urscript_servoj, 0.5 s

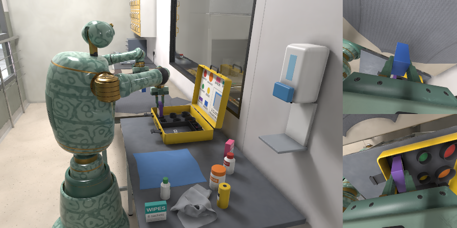R joints 102 -13 -104 58 -115 105 -38, 504 82 100, -2 -14 -99, 96 -26 2, 23. L joints 85 65 -65 95 136 -116 -22, 500 351 177, 0 -26 -97, 100 -1 0, 33. Torso joints 275. Base. Camera -202 -1257 663, 47 80 -38, 87 -50 3
servoj([1.7819, -0.2230, -1.8119, 1.0090, -2.0157, 1.8339, -0.6653]) # right
rq_move(201) # right
servoj([1.4809, 1.1326, -1.1363, 1.6592, 2.3806, -2.0176, -0.3813]) # left
rq_move(178) # left
set_torso([0.275])
set_base([0.000, 0.000, 0.0000])

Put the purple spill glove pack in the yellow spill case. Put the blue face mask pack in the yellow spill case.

servoj([1.7404, -0.2248, -1.8242, 0.9989, -2.0277, 1.7954, -0.6493]) # right
rq_move(212) # right
rq_move(189) # left
